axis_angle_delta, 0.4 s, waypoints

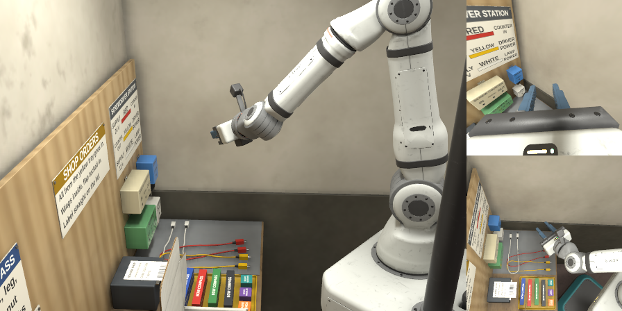R 557 110 365, 88 -24 -41, -19 -97 17, 34. Camera -363 964 856, 65 -64 -41, -70 -71 -1

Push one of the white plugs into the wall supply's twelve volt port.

position: 6.6 1.7 -13.2; rotation: 0.62 0.72 -0.31 9.6
